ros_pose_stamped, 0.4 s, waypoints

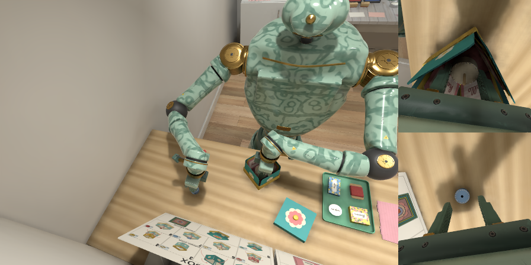R 509 -302 70, 0 -20 -98, -100 -2 0, 52. L 367 -58 35, 0 -11 -99, 100 3 0, 50. Base. Camera 804 -59 859, -54 -31 -78, -33 93 -14
right_pose: {position: {x: 0.5095, y: -0.3022, z: 0.0696}, orientation: {x: 0.712, y: -0.695, z: 0.070, w: 0.069}}
right_gripper: {position: 0.0519}
left_pose: {position: {x: 0.3666, y: -0.0580, z: 0.0352}, orientation: {x: 0.694, y: 0.717, z: -0.039, w: 0.041}}
left_gripper: {position: 0.0500}
base: {forward: 0.0000, left: 0.0000, turn_left: 0.000}

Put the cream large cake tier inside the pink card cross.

right_pose: {position: {x: 0.5094, y: -0.3021, z: 0.0696}, orientation: {x: 0.712, y: -0.695, z: 0.070, w: 0.069}}
left_pose: {position: {x: 0.3667, y: -0.0582, z: 0.0244}, orientation: {x: 0.695, y: 0.717, z: -0.039, w: 0.043}}
left_gripper: {position: 0.0487}
base: {forward: -0.0001, left: 0.0000, turn_left: 0.000}
